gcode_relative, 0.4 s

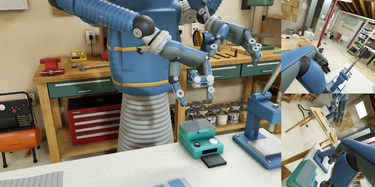R 823 -26 200, 46 8 -88, -1 100 9, 48, tips 27 24 198, 26 126 200, 11 70 119, -18 64 106. L 663 223 306, 70 -42 -58, -50 -86 2, 154, tips 26 17 196, 37 -167 199, 7 -168 200, -22 -169 194. Camera 1568 -418 537, -90 22 -36, 25 97 -3

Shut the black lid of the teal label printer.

T1 G91 G1 X-28.0 Y-10.5 Z29.2 A2.1 B-1.1 C0.6 S48.6
T2 G91 G1 X-0.2 Y-1.0 Z0.3
